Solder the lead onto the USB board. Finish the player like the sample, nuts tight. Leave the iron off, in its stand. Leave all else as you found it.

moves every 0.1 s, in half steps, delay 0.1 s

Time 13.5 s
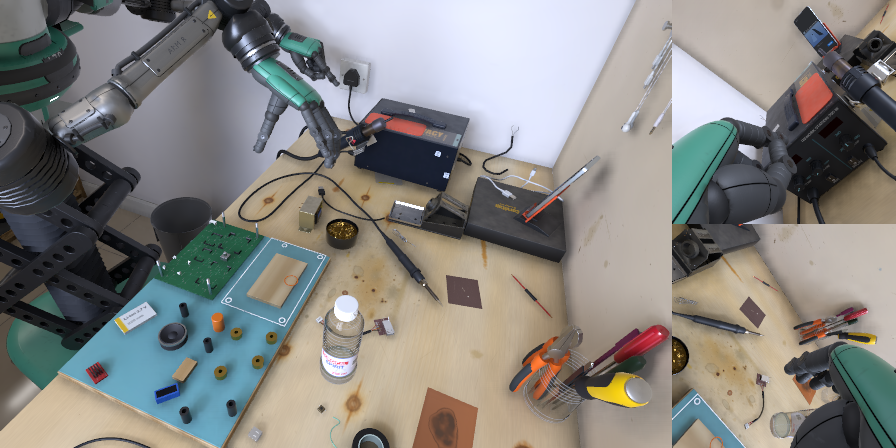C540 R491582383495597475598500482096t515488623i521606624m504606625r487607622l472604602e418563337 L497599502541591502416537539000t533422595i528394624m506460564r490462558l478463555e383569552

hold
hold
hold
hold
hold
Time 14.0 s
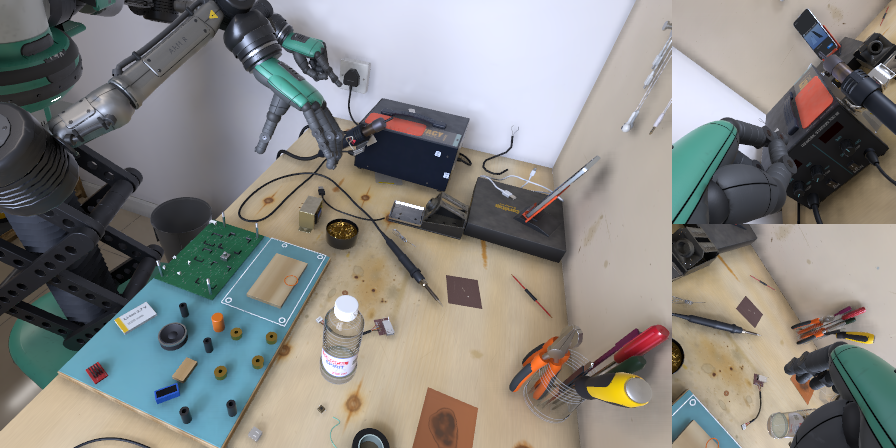C540 R491582383495597475598500481096t515488623i521606624m504606625r487607622l472604602e418563337 L497599502541591502416537539000t533422595i528394624m506460564r490462558l478463555e384569552

L504526499
L506554498
L507584496
L509598495
L511606495
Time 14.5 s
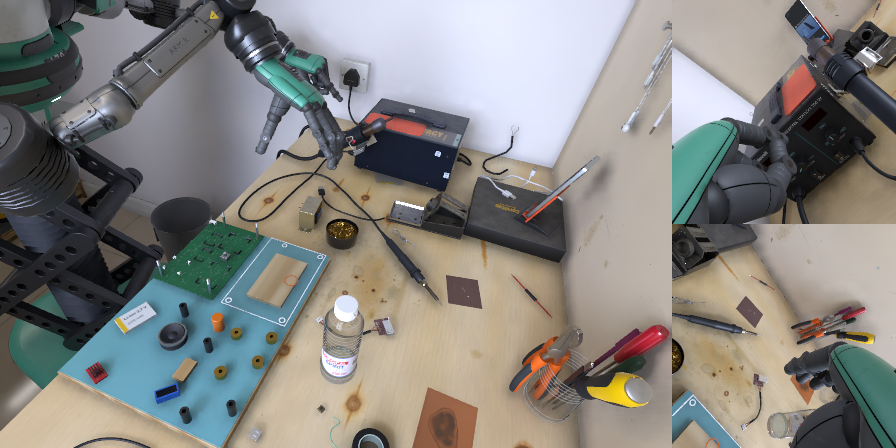C540 R491582383495597475598500481096t515488623i521606624m504606625r487607622l472604602e418563337 L499614501541591501416537539000t533422595i528394624m506460564r490462558l478463555e384575550

L512604497500502500500
L510588497
L506568498
L501538498
hold
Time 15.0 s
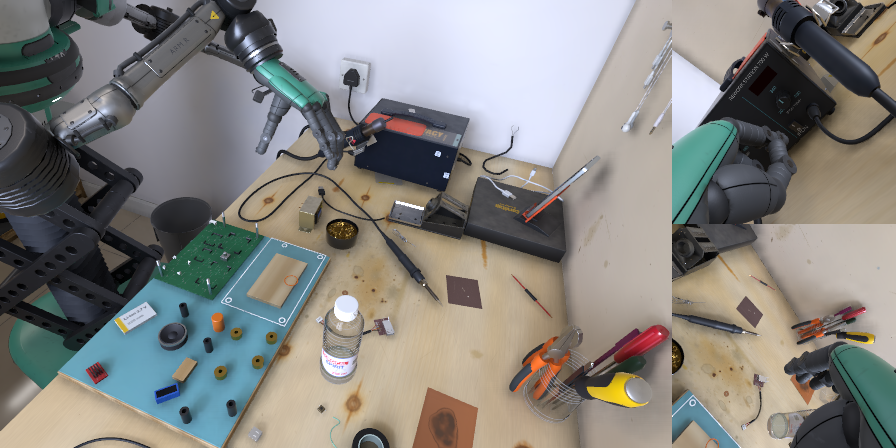C540 R491582383495597475598500481096t515488623i521606624m504606625r487607622l472604602e418563337 L501634500540591501416537540000t533422595i528394624m506460564r490462558l478463555e386584545

hold
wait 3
L501498502
hold
hold
L500498500
